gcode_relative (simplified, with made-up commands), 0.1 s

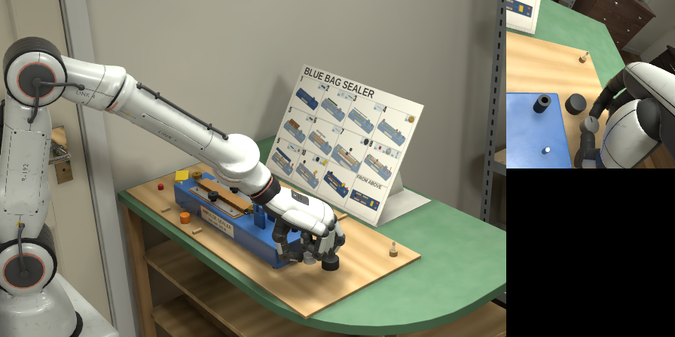R 582 -210 42, 2 -2 -100, 79 -61 3, 11, tips 25 43 155, 25 87 156, 9 64 90, -14 59 80, -31 59 73. Base. Camera -321 -1293 960, 52 73 -44, 80 -60 -5

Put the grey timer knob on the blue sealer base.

G91 G1 X-3.2 Y12.3 Z12.7 A0.0 B0.0 C0.0 S0.0
